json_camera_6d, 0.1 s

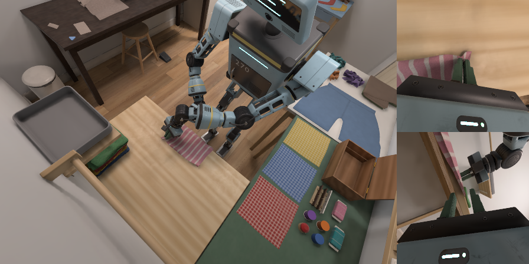R -86 -80 1133, -45 52 -73, 30 -68 -67, 33. L -179 26 1023, -48 56 68, -50 -81 31, 5. Base. Camera 1709, 14 -46 -87
{"right": {"position": [-0.086, -0.080, 1.133], "rotation": [0.843, 0.516, -0.151, 0.296, -0.680, -0.671], "gripper": 0.033}, "left": {"position": [-0.179, 0.026, 1.023], "rotation": [-0.719, 0.190, -0.669, -0.502, -0.807, 0.310], "gripper": 0.005}, "base": [0.000, 0.000, 0.000]}

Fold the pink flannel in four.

{"right": {"position": [-0.088, -0.081, 1.127], "rotation": [0.843, 0.514, -0.156, 0.230, -0.607, -0.760], "gripper": 0.033}, "left": {"position": [-0.177, 0.023, 1.025], "rotation": [-0.710, 0.215, -0.671, -0.525, -0.796, 0.301], "gripper": 0.007}, "base": [0.000, 0.000, 0.000]}
